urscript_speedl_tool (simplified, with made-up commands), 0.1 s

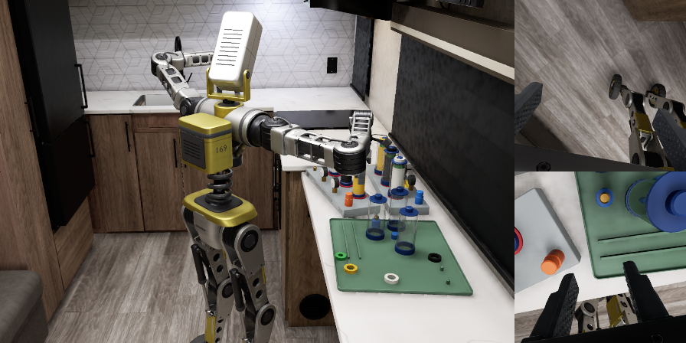R 341 677 1580, 1 100 0, 1 0 -100, 46. L -136 566 2191, 0 100 0, 68 0 -74, 110. Base. Camera 862, -1 38 93, 100 1 0

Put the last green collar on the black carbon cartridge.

right: speedl(in_tool([-0.063, 0.202, 0.084, 0.02, -0.07, 0.11]), a=5)
right: rq_move(149)
left: speedl(in_tool([0.000, 0.000, 0.000, 0.00, 0.00, 0.00]), a=5)
left: rq_move(0)
set_base([0.000, 0.000, 0.00])
